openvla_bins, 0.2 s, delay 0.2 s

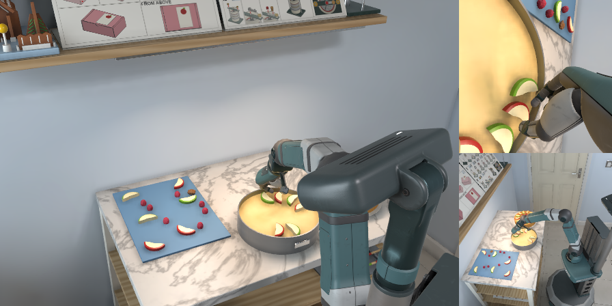R 151 119 1451, 47 53 71, -83 -1 56, 17, tips 15 25 124, 16 70 125, 6 44 72. Base. Camera 894, 1 -87 -50

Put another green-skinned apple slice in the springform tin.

93 121 127 121 136 162 51 128 128 128 128 128 128 128 128 128 128 128 128
